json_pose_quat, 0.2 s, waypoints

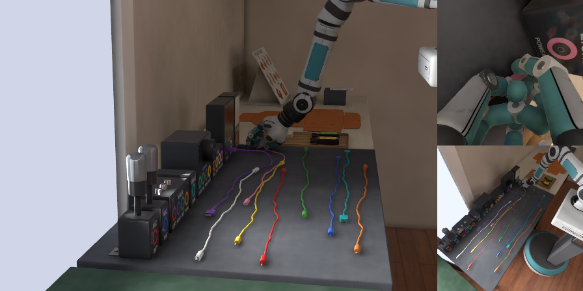R 679 -303 3, 69 -19 -70, -4 -97 22, 16, tips 0 13 127, 16 -6 147, 10 15 147, 14 -10 106, 21 8 82. Base. Camera 360 1984 519, 19 -96 -21, -98 -19 0
{"arm": {"position": [0.679, -0.303, 0.003], "rotation": [0.111, 0.921, 0.024, 0.373], "gripper": 0.016, "thumb": [0.000, 0.013, 0.127], "index": [0.016, -0.006, 0.147], "middle": [0.010, 0.015, 0.147], "ring": [0.014, -0.010, 0.106], "little": [0.021, 0.008, 0.082]}, "base": [0.000, 0.000, 0.000]}

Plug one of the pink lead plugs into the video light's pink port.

{"arm": {"position": [0.677, -0.304, 0.010], "rotation": [0.105, 0.923, 0.039, 0.368], "gripper": 0.026, "thumb": [0.000, 0.028, 0.100], "index": [0.006, 0.013, 0.137], "middle": [0.012, -0.007, 0.138], "ring": [0.013, -0.017, 0.094], "little": [0.020, 0.006, 0.094]}}
